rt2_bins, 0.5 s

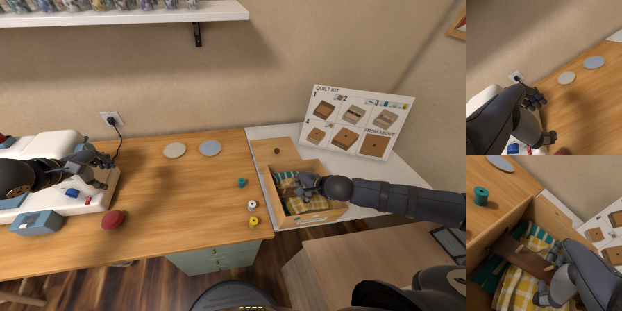R 445 -321 46, 0 0 -100, 100 -1 0, 24, tips 16 20 107, 17 72 108, 6 45 63, -10 43 55, -22 42 51. L 488 324 226, 13 -14 -98, -99 1 -14, 54, tips 15 -12 125, 21 -81 125, 4 -81 125, -13 -82 122, -28 -84 109. Base. Head -8 48. Camera 128 -11 658, 66 -9 -74, -14 -99 0

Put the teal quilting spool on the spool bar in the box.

0 128 128 128 128 128 128 174 127 125 128 127 133 128 128 127 133 128 127 132 128 127 131 128 128 128 128 128 128 111 128 128 128 128 128 128 128 128 128 128 128 128 128 128 128 128 128 128 128 128
